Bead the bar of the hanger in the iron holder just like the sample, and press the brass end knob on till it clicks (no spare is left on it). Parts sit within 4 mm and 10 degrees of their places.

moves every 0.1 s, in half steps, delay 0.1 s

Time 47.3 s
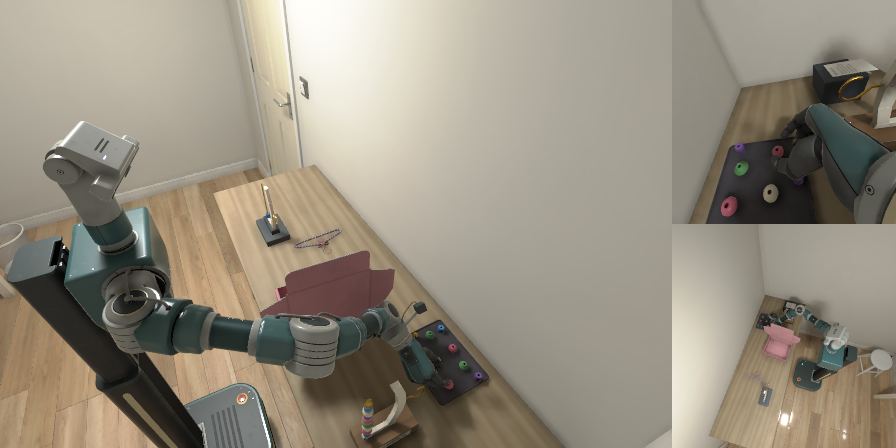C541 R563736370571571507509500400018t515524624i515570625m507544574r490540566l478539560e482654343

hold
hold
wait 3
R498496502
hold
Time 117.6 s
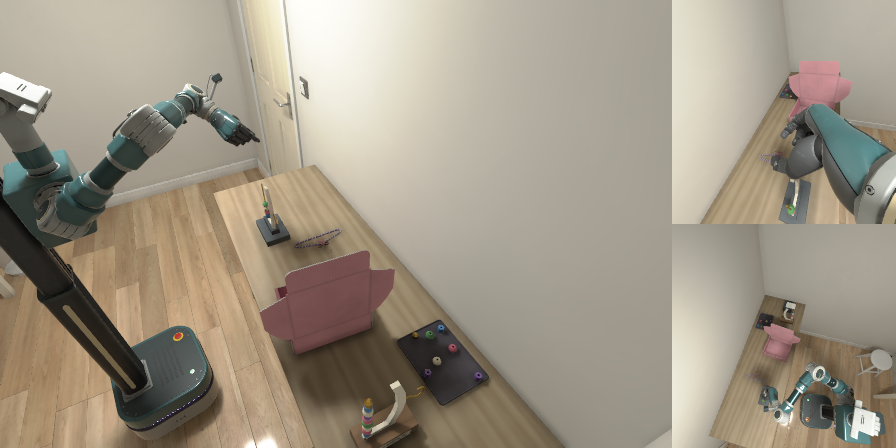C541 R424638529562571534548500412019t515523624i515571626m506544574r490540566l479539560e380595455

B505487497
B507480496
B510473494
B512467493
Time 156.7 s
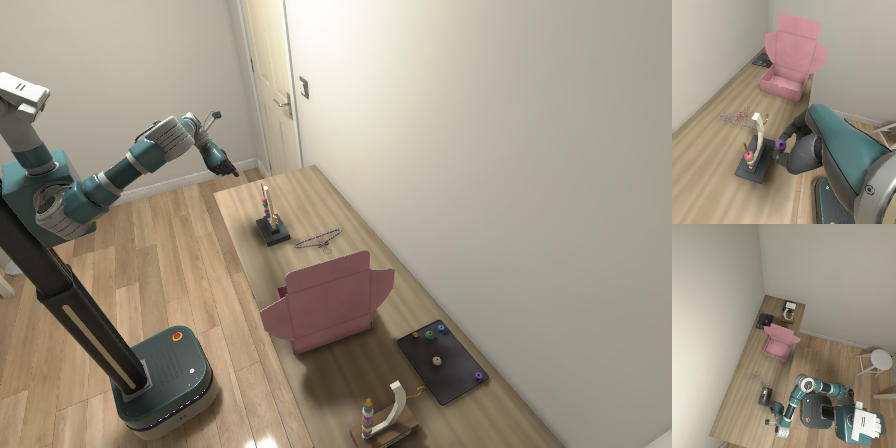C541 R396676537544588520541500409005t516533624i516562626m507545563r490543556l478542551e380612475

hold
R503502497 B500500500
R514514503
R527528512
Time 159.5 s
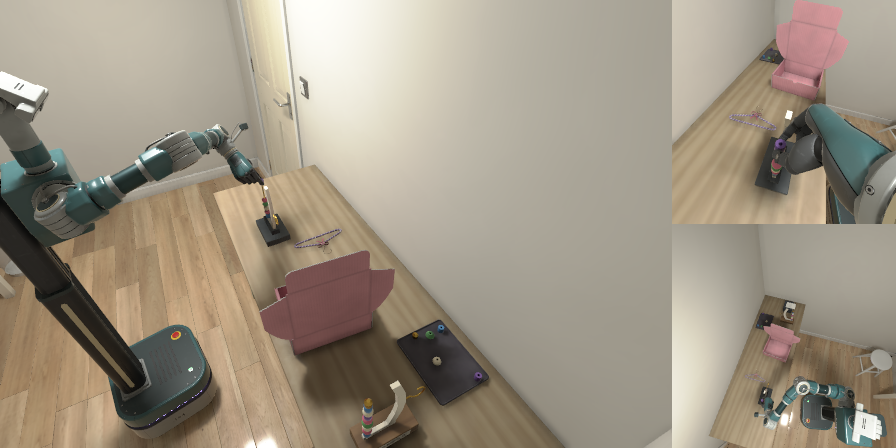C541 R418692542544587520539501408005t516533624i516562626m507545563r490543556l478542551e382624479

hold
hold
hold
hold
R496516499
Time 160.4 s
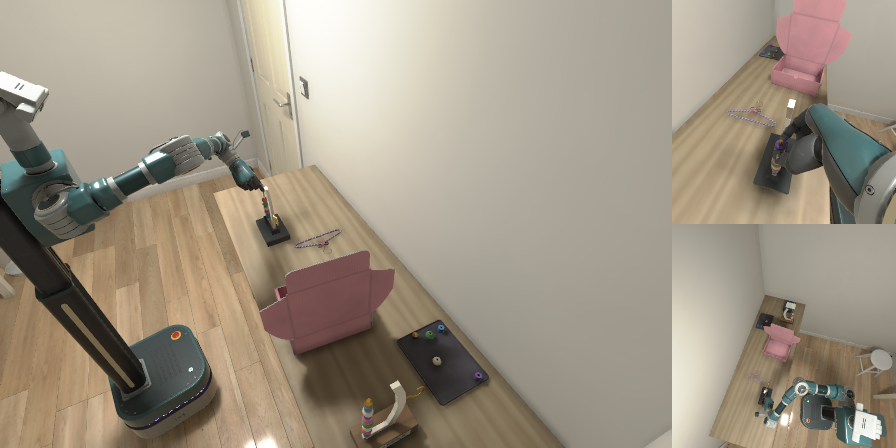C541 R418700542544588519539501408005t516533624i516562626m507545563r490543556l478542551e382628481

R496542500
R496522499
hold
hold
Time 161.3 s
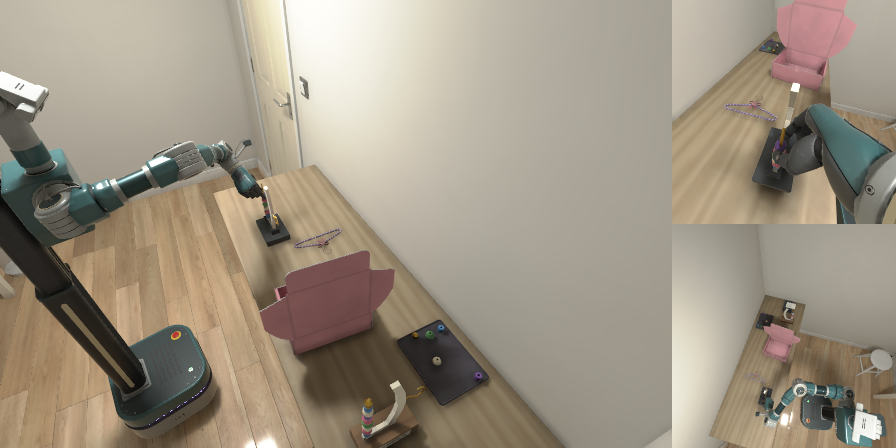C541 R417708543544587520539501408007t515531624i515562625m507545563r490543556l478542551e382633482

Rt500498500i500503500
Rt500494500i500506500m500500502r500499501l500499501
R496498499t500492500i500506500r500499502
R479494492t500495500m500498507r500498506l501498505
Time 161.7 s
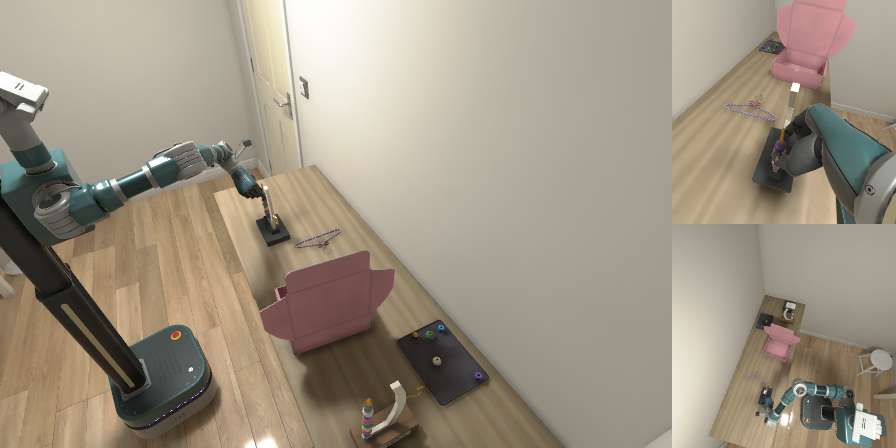C541 R418708542544587520539501408012t515528624i515566625m507545563r490543556l478542551e382633482

R457486484m499498508r500499504l501499504
R450478479m499499507r500497504l501498506
R458470480m499501505r500499505
R475458482m500500502l500499504
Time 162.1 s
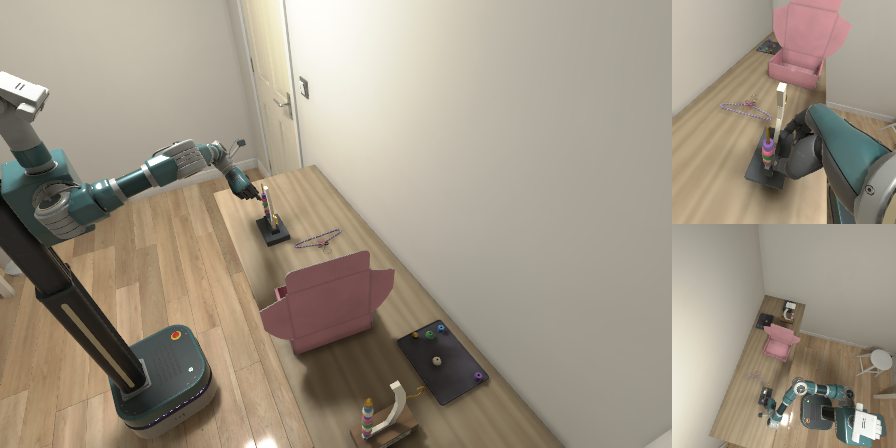C541 R411705540544587520540501408018t515523624i515570625m506543571r490541561l479540556e383630480

R485442484m500500502
R494422481m500500501r500500502
R502406477r500500501
R510392478
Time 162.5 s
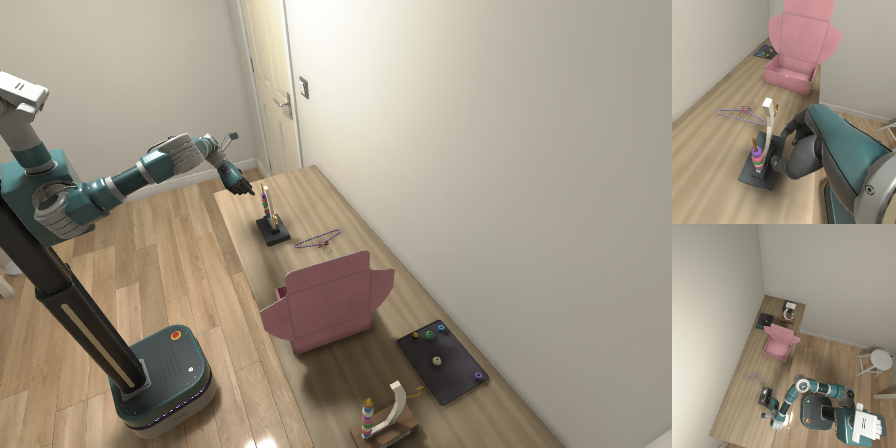C541 R408695536544587520540501408018t515523624i516570625m506543574r490540565l478539559e384623475

R516390480
R522390481e489440468
R527392485e478432474
R535396487e476438478
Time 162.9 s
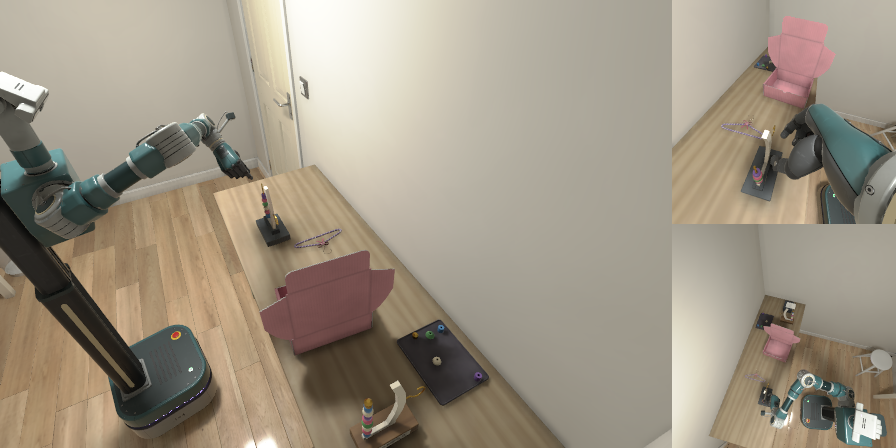C541 R412673532544587520540501408018t515523624i516570625m506543574r490540566l478539560e383611467

R538404491e481456482
R542416490
R541424492
R529448496
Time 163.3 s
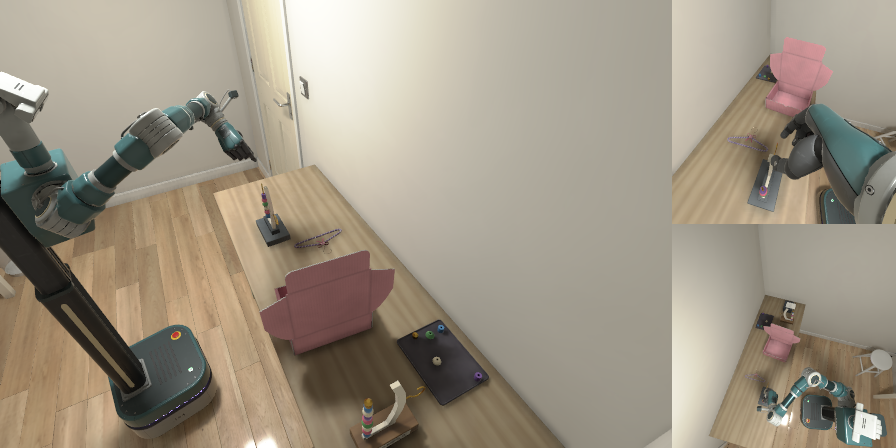C541 R420654529544588520540501408018t515523624i516570625m506543574r490540566l478539560e379601463

R511476500
hold
hold
hold
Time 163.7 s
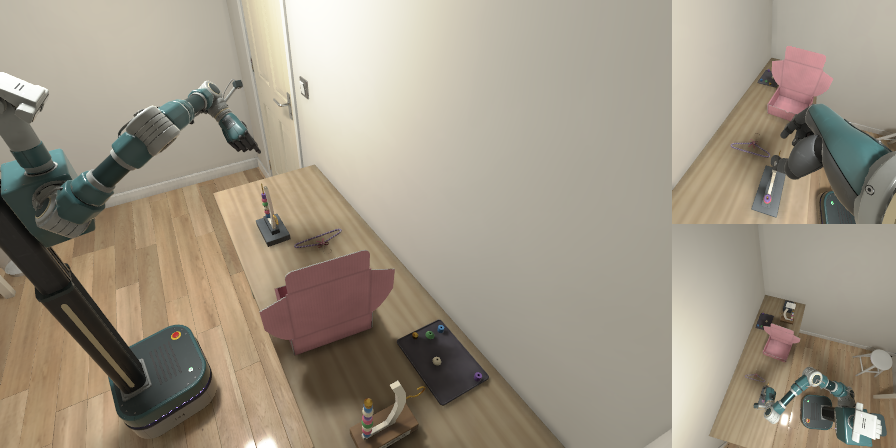C541 R424648529544588519540500408018t515523624i516570625m506543574r490540566l478539560e378599463

B500499500
B502495499
B504489497
B507482496
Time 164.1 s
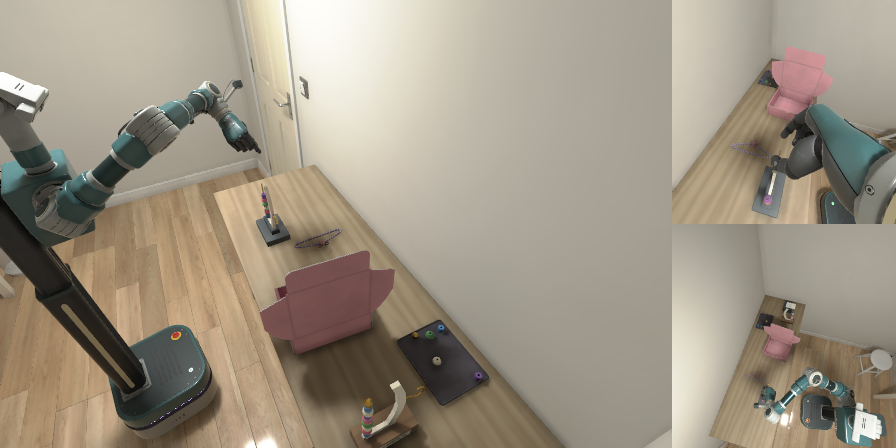C541 R424648528545587519539500408018t515523624i516570625m506543574r490540566l478539560e379599462

B509475494
B511469493
B513463491
B515458490
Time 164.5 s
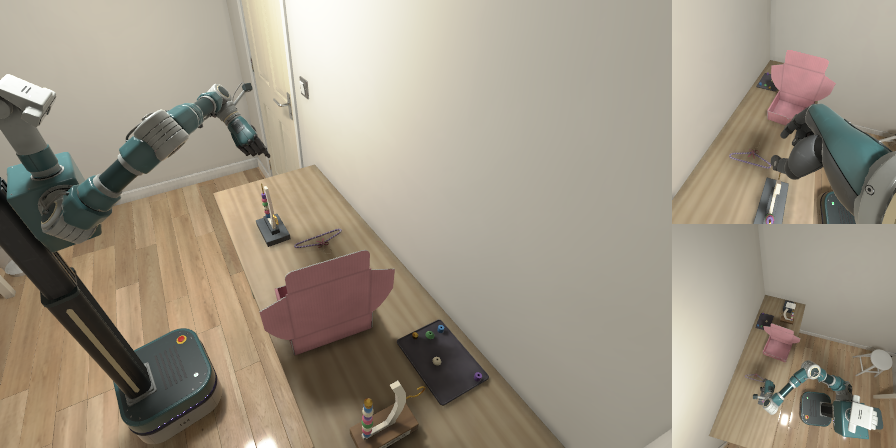C541 R435648520545587519538500407018t515523624i516570625m506543574r490540566l478539560e387599455

R496498499 B517453489
B518448488
B519445487
B520442486
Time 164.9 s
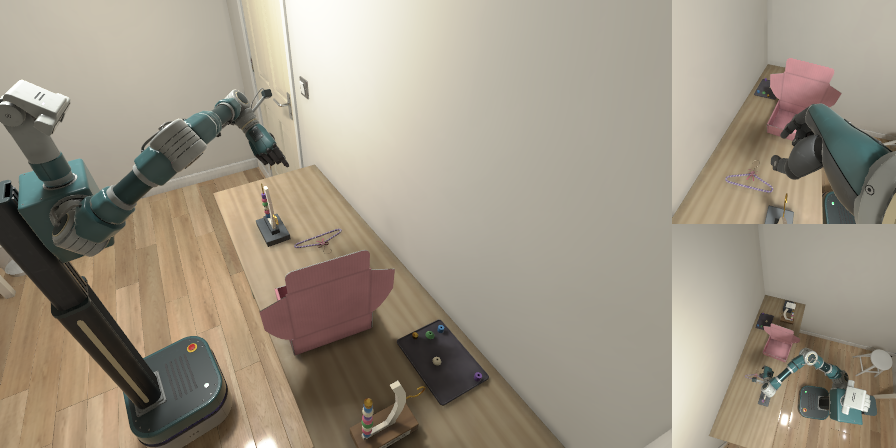C541 R453648503546587517535500406018t515523624i516570625m506543574r490540566l478539560e402599441

B521440485
B522438485
B522437485
B522437485
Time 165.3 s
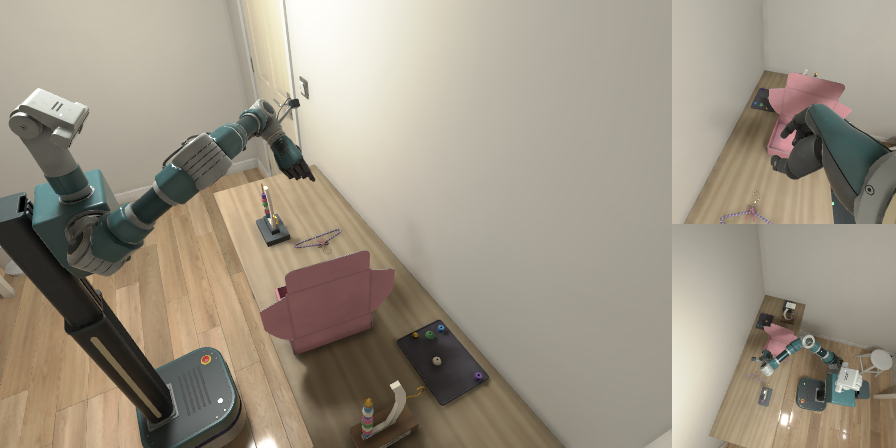C541 R476648481546587515531500405018t515523624i516570625m506543574r490540566l478539560e422599421

B521438485
B521440485
B520442486
B519445487
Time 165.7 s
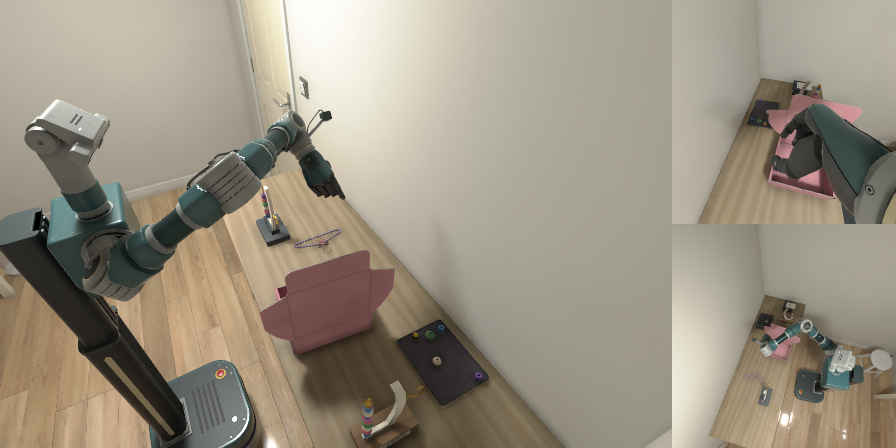C541 R498648457547587514527500404018t515523624i516570625m506543574r490540566l478539560e442599400

B518448488
B517453489
B515458490
B513464491
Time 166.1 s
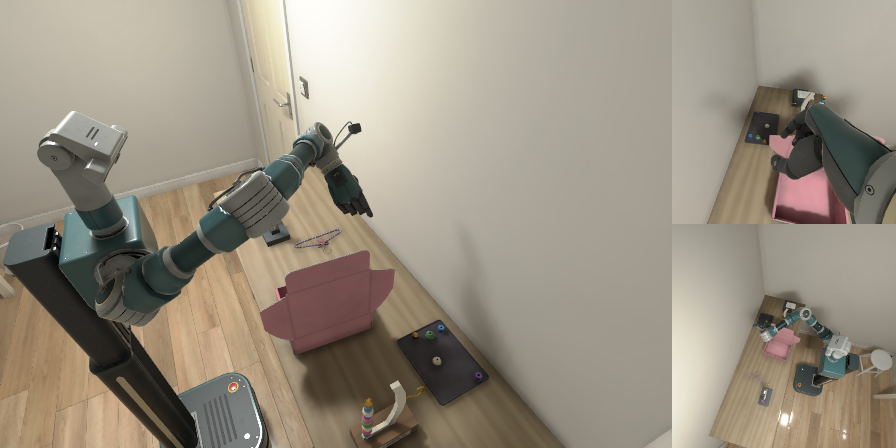C541 R516648437547587512524501403018t515523624i516570625m506543574r490540566l478539560e458599382

B511469493
B509476494
B506482496
B504489497
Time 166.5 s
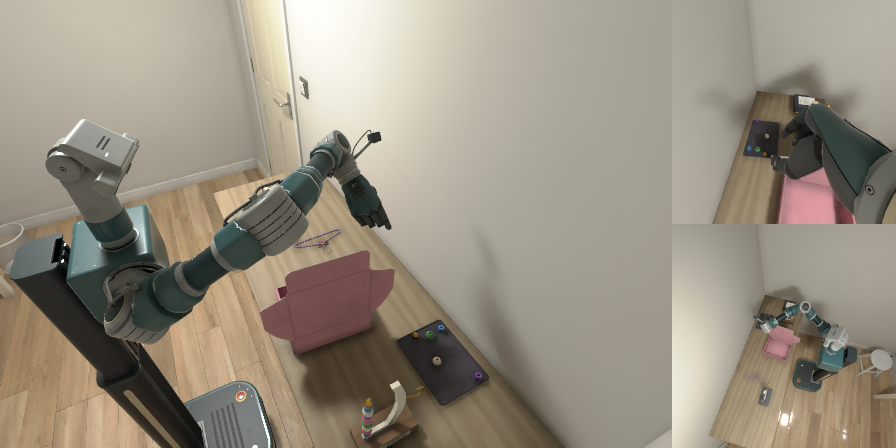C541 R525648426547587511522500402018t515523624i516570625m506543574r490540566l478539560e467599370

hold
hold
hold
hold
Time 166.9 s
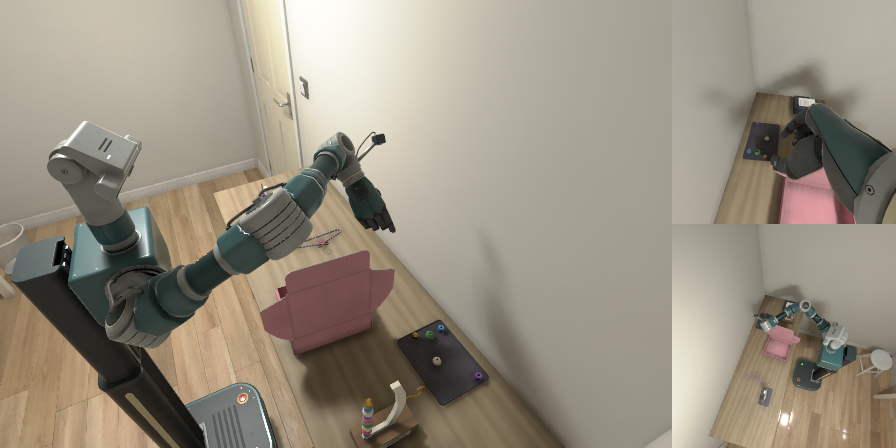C541 R527648424547587511522500402018t515523624i516570625m506543574r490540566l478539560e469599368

hold
hold
hold
hold
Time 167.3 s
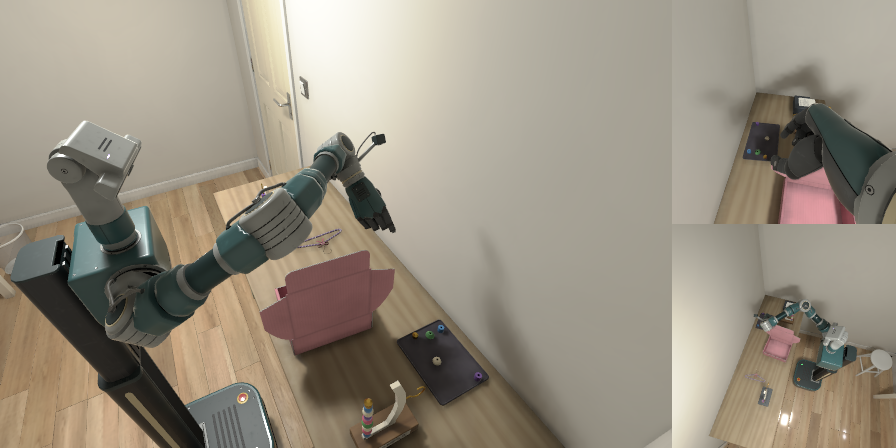C541 R527648424547587511522500402018t515523624i516570625m506543574r490540566l478539560e469599367

R498500498
R506512475
R517524448500498498500
R526538421501496496500
R530544408503492494500
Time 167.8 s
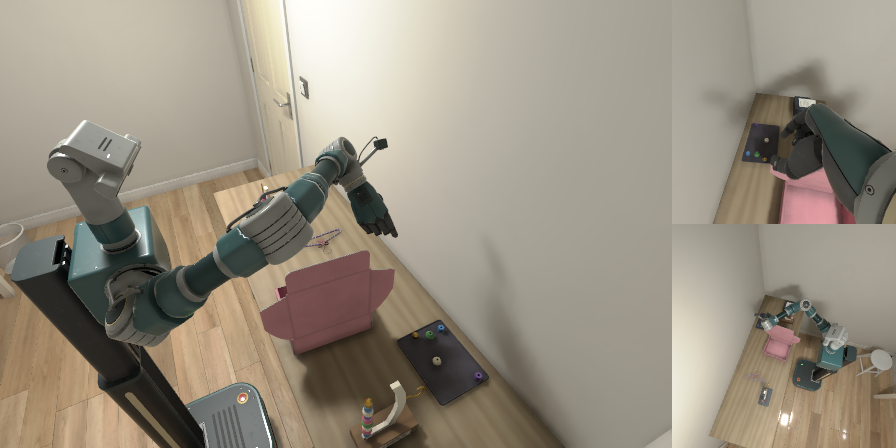C541 R529651418548587511523500403018t515523624i516570625m506543574r490540566l478539560e471600359

R531548404503492492500
R533546406503492492500
R529544416501492492500
R526542423501492494500
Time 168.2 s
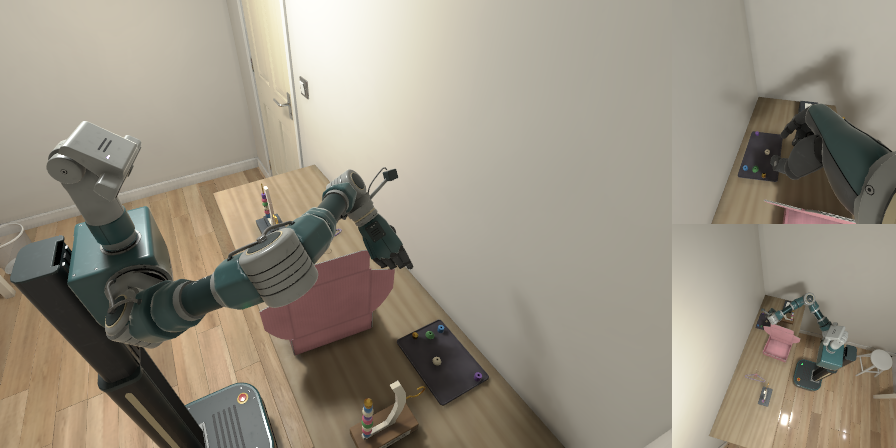C541 R537661398551584516528502404018t515523624i516570625m506543574r490540566l478539560e473605340

R522542435501492494500e505544428
R522542443501494494500e505548436
R521546451501494494500e506556444
R520546457501494494500e502550452
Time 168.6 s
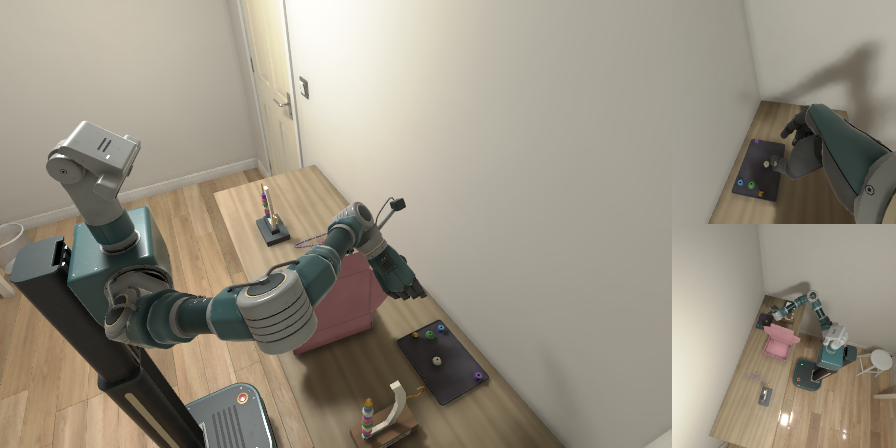C541 R542668387553582519532501405018t515523624i516570625m506543574r490540566l478539560e473611329

R517550462501494494500
R516552468503494494500e502546466
R513558474e505552472
R514562480501496496500
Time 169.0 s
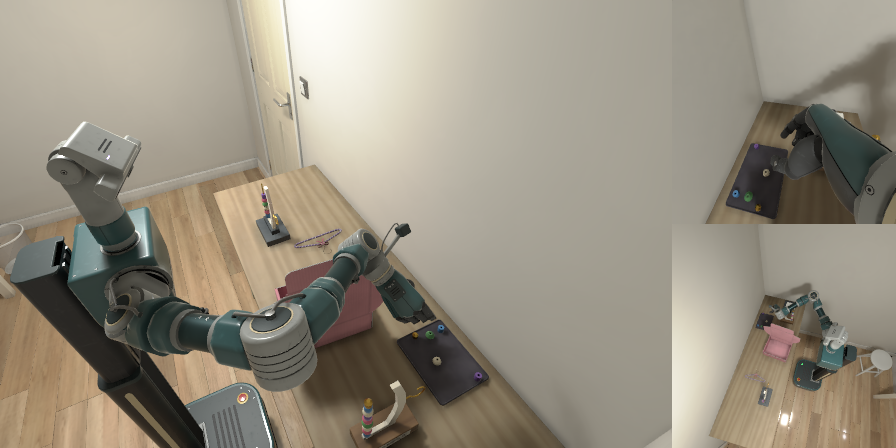C541 R546678379556580523537501407018t515523624i516570625m506543574r490540566l478539560e474620321

R515564486501494494500
R513568494501494494500
R510572500503494494500
R509576508503494494500
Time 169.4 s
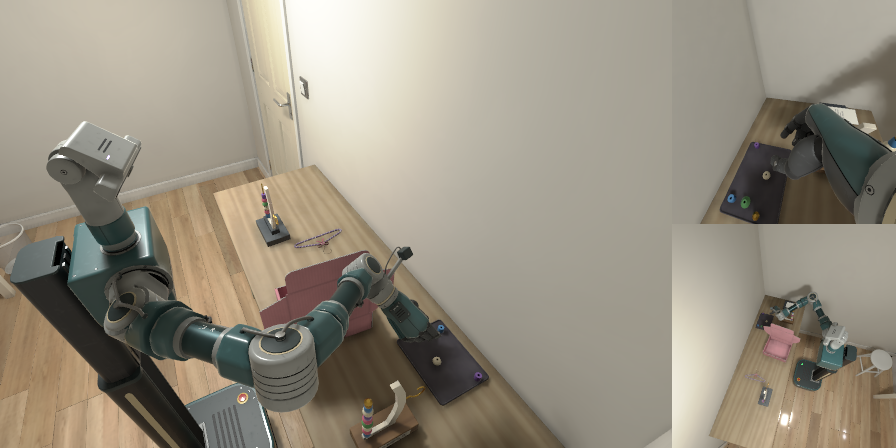C541 R550691376557578525540501408018t515523624i516570625m506543574r490540566l478539560e475628319

R509586516503492492500
R510596522501490492500
R512606524502490490500
R512606524504490490500e520556546
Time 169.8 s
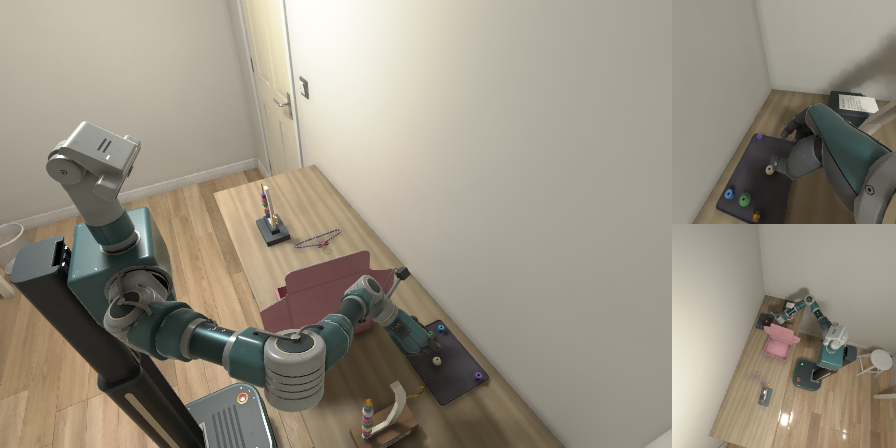C541 R552708379559575530544501410018t515523624i516570625m506543574r490540566l478539560e478637323

R512604524503490492500
R512596522503492492500
R514580515
R515558509500498498500
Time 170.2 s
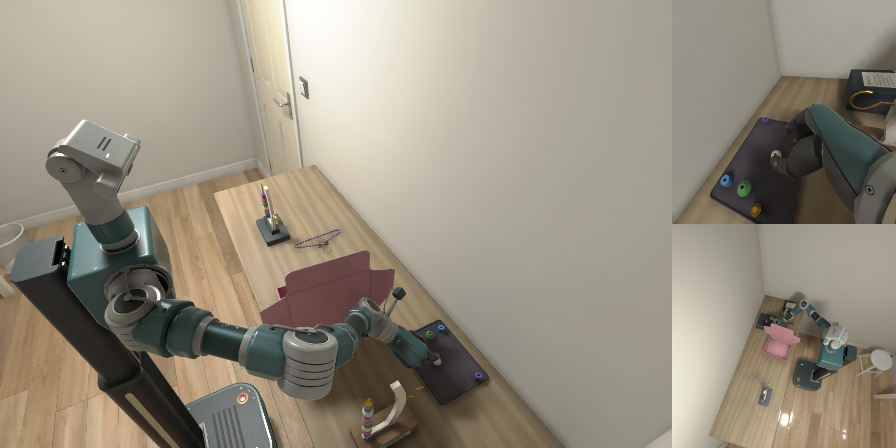C541 R556732384561571535550500413018t515523624i516570625m506543574r490540566l478539560e482651333

R509528506
hold
hold
hold
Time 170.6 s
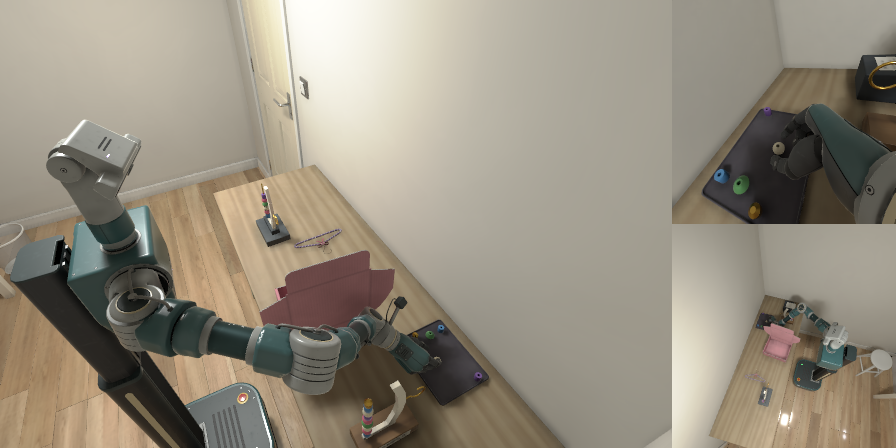C541 R558737385561571536551500414018t515523624i516570625m506543574r490540566l478539560e482653336

R498498500
R504502499
R513512498
R516520499
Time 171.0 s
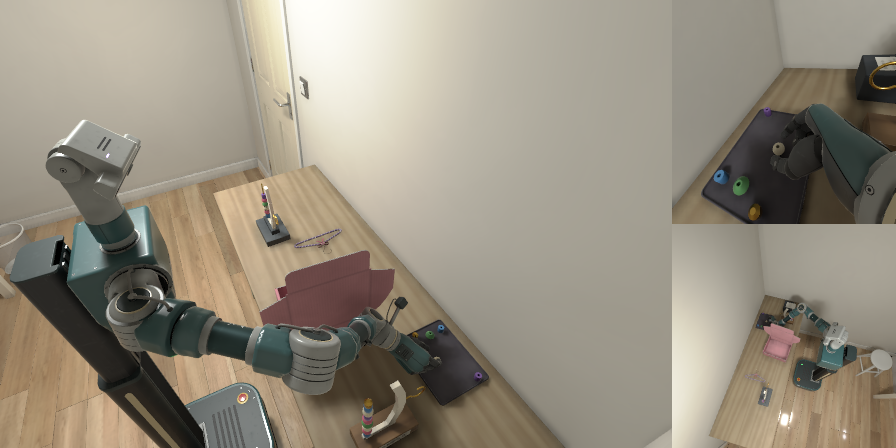C541 R559738385561571536550500414018t515523624i516570625m506543574r490540566l478539560e482654336

R516524499
R513522498
R506524499
R500518500t500505500i500496500
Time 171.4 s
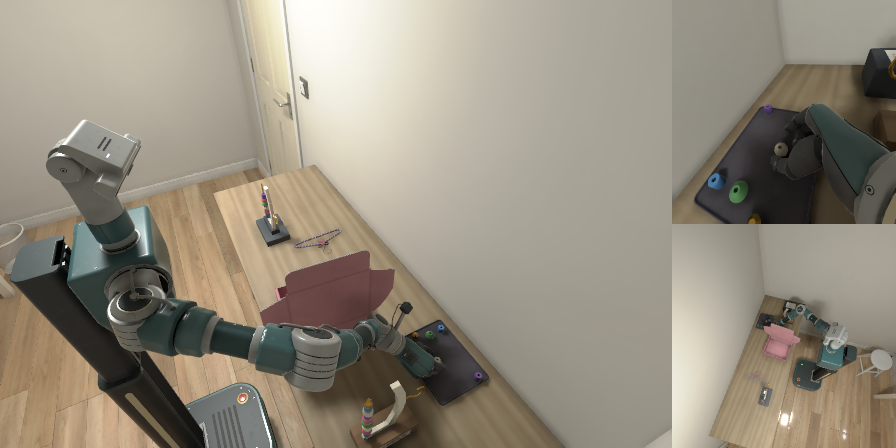C541 R562743384561571536550500414018t515523624i516570625m506543574r490540566l478539560e482657339

R496514501
Ri500495500
R498500502t500504500i500495500
Rt500504500i500495500
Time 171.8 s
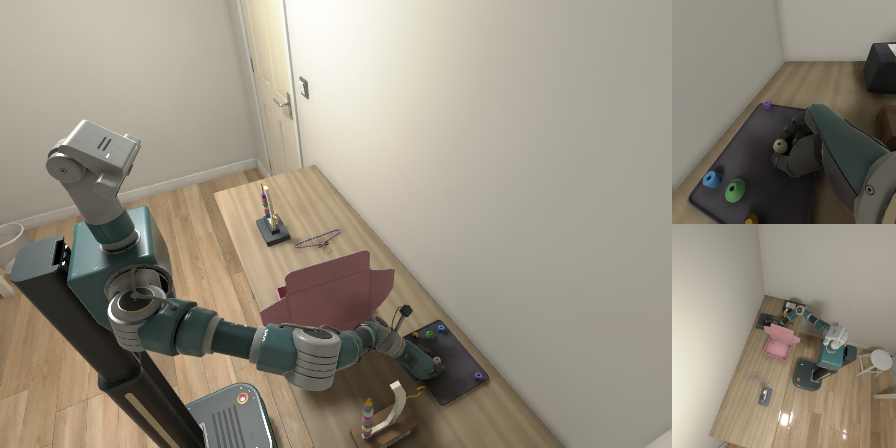C541 R562745385561571536550500414011t515528624i516566625m506543574r490540566l478539560e482660340

Rt500501500i500498500
Rt500504499i500495499
R498494500t501508497i501491497m500500497r500500497l501501498
R498474500t501512497i502487496
R500448502t501512497m500500497r500500497l501501497
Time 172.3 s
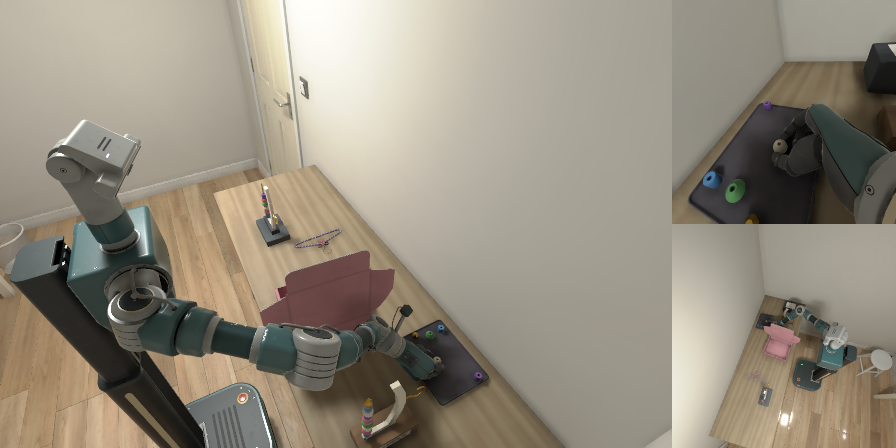C541 R562745385561571536550500414009t515529624i515564626m506543573r490540565l479539559e482659340

R507418505500502500500t501513497m500500497r500500497
R515404507i501488496m500500497r500500497l500500498e506444491
R525392510500504500500m500500497r500500497l500500498
R529386511
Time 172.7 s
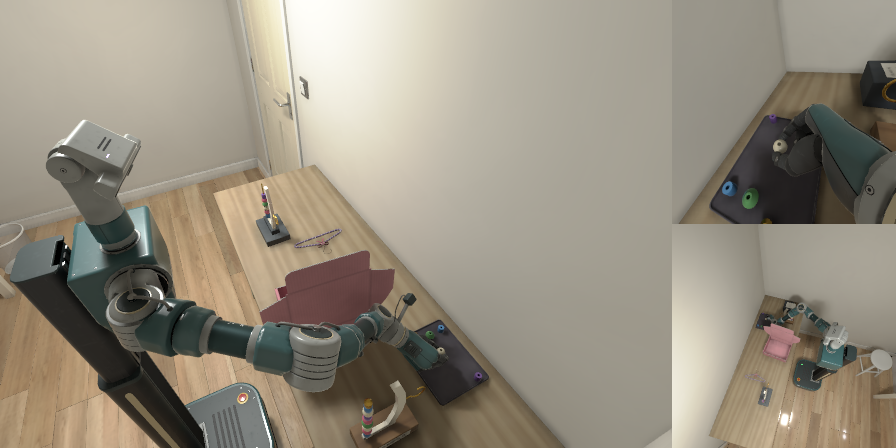C541 R564732385561571535550500413008t515530624i516563625m506543569r490540561l479540556e482651336

R532382514500504500500m500500497r500501497l500501498
R532384514500504500500
R532388514500504500500
R532392514500504500500m500500497r500501498l500501498
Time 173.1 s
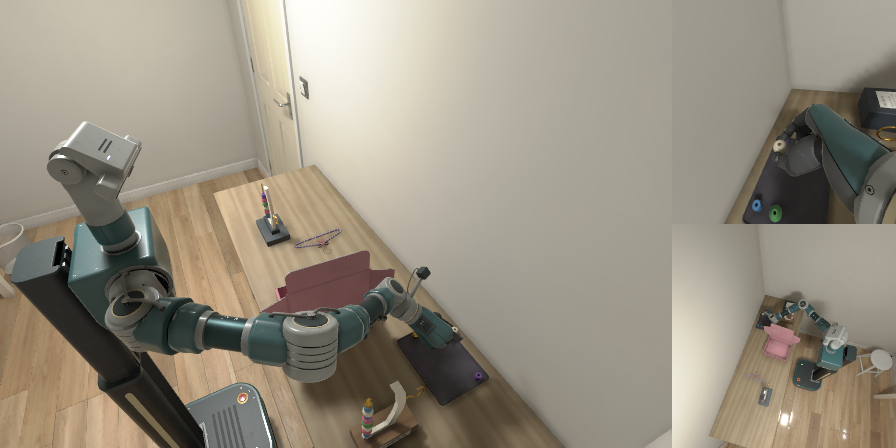C541 R571709387562571534548500412008t515530624i515563625m506543566r490541558l479541554e482640336

R526406515
R519418518500504498500
R510428522m500501499r499501499l500500499
R505432527e501470529
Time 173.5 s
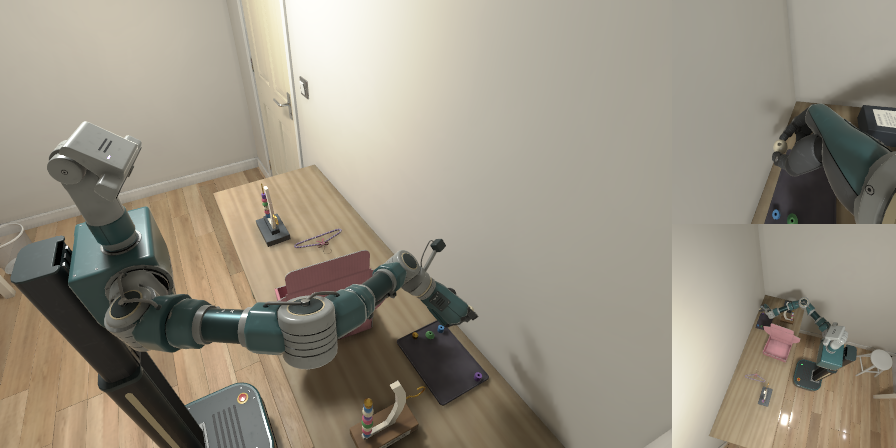C541 R577690390563571532546500411008t515530624i515563625m506543563r490541557l478542552e482633338

R500438533498502500500e500474533
R496444536e500478533
R489450541500502500500
R486454544
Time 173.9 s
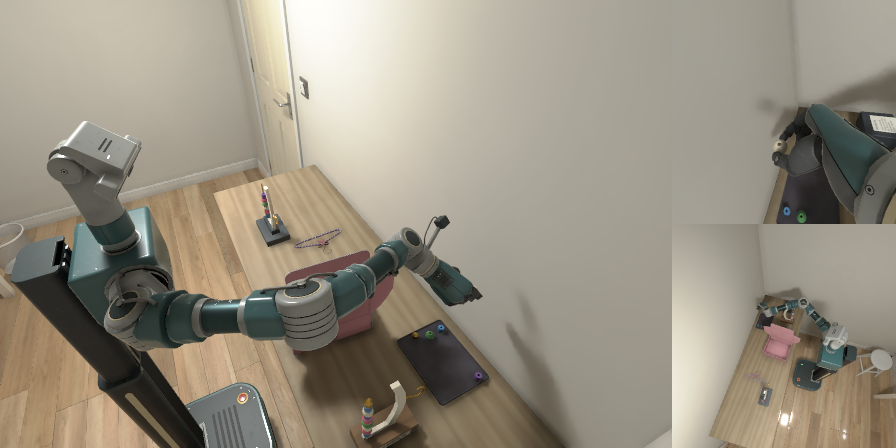C541 R577678396563571531544500410009t515530624i515563625m506544563r490542556l478542551e482627343

R479462551500504500500
R474466556
R467470563
R462476564500502500500
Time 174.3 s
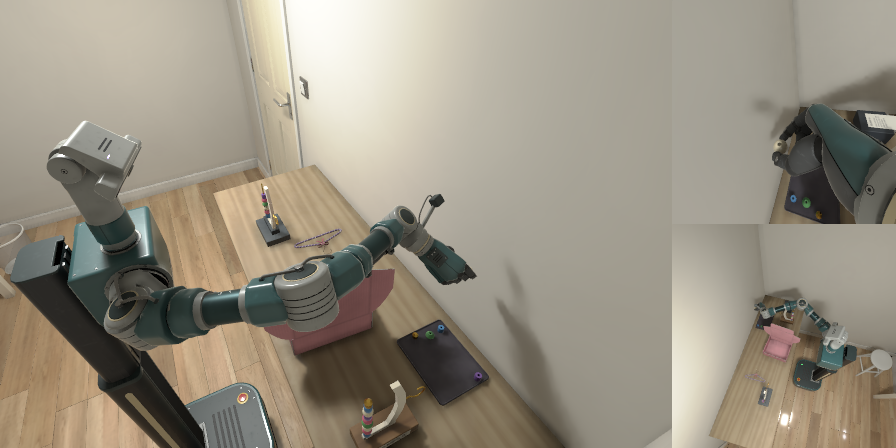C541 R573669407564571530543500410009t515530624i515563625m506544563r490542556l478542551e481623352

R454482575
R449486584500504500500
R444488590
R442490585500504500500
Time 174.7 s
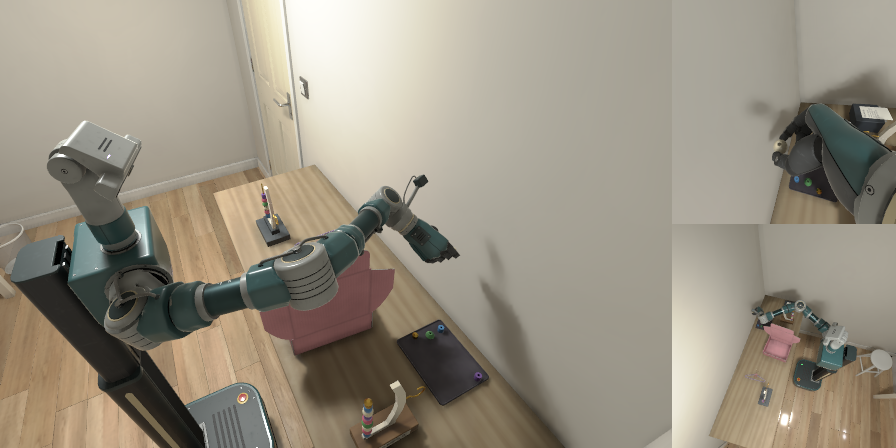C541 R566666420564571529541500409009t515530624i515563625m506544563r490542556l478542551e481622360

R442492573
R442494563500502500500
R442498553500502498500
R441500546
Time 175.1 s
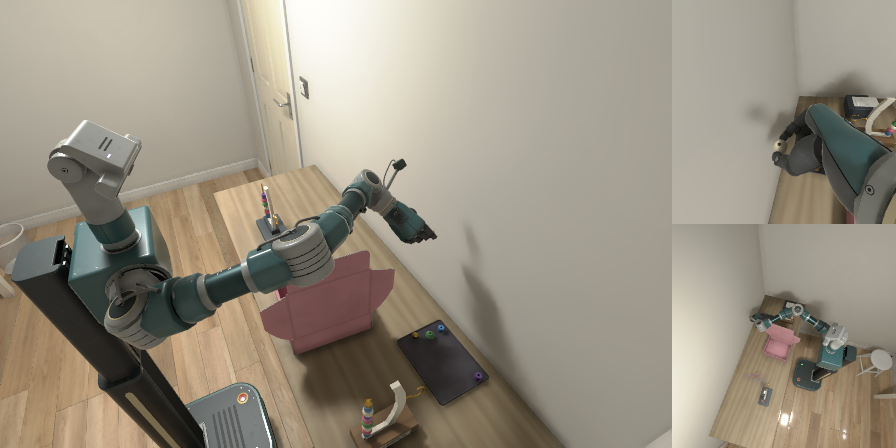C541 R554665436565571528540500408009t515530624i515563625m506544563r490542556l478542551e478620373

R438504538500502500500
R436506531
R431508522500504500500
R430510516
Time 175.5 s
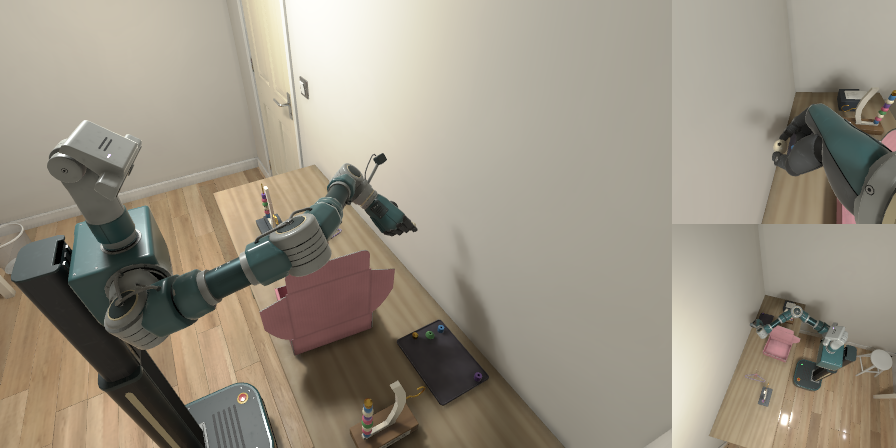C541 R543666443565571527538500408009t515530624i515563625m506544563r490542556l478542551e477620376

R428514508
R427518499500502500500
R422522490
R416524483500504502500e499494494
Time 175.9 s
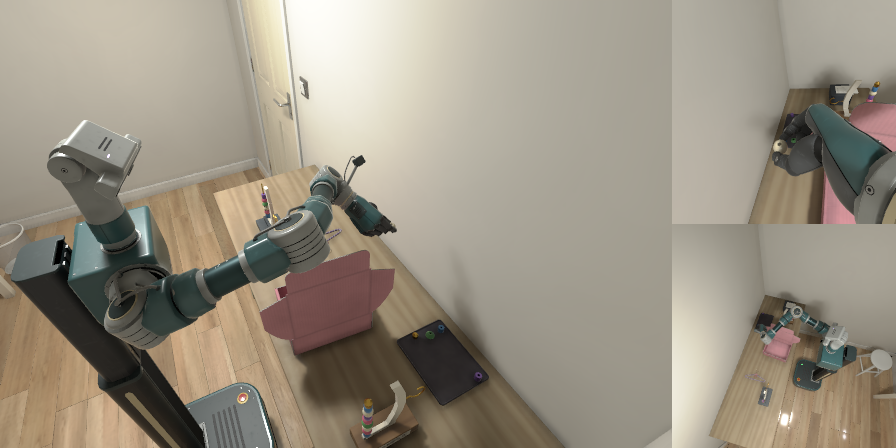C541 R529669444566570526537500407009t515530624i515563625m506544563r490542556l478542551e477619377

R405530475
R396534467500504500500t500513496m500501500r500501500
R390538464500504500500e494484501
R390538464500504502500e481462517
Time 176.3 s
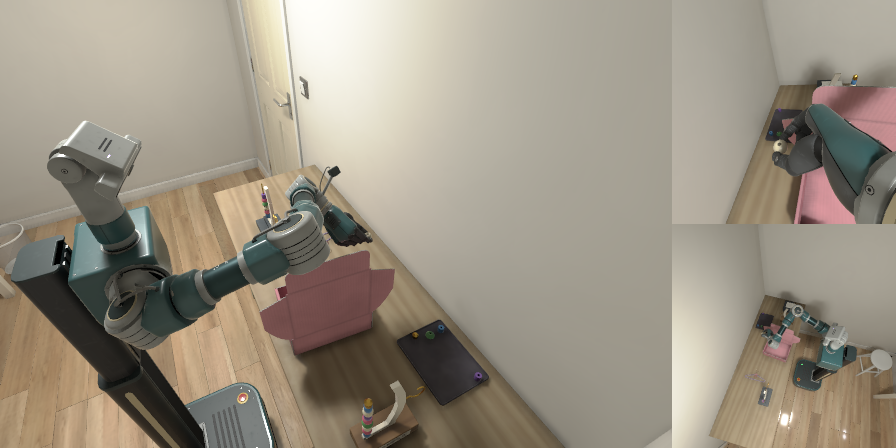C541 R511674439567570525535500406009t515530624i515563625m506545563r490542556l478542551e477618375

R389536464500504502500e479464525
R390536464500504502500e478472531
R400536466500504502500e482486531
R416530471e480486533
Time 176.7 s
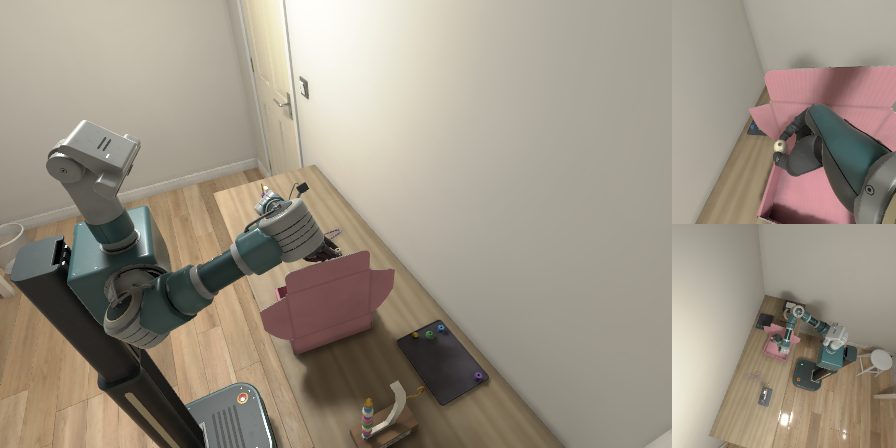C541 R490682431567570524533500406009t514530624i515564625m506545563r490543556l478542551e473612379

R446518482e488492522
R477506494
hold
hold
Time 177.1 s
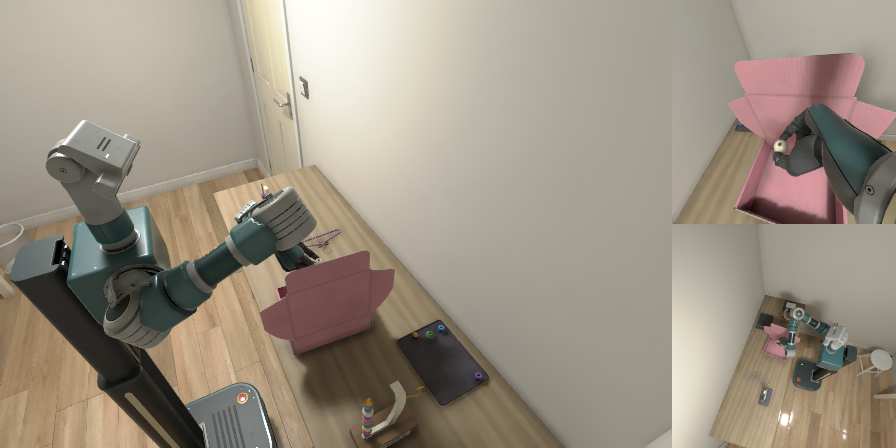C541 R479686427567571523532500405009t514530624i515564625m506545563r490543556l478542551e471609383

hold
hold
hold
R495500503
hold
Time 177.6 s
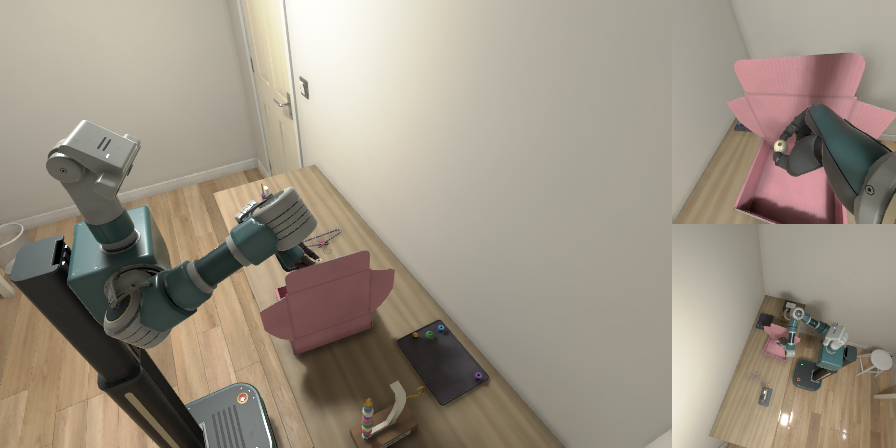C541 R479686427567571522532500405009t514530624i515564625m506545563r490543556l478542551e471610383

hold
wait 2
B498504501
B496512502
B492521504
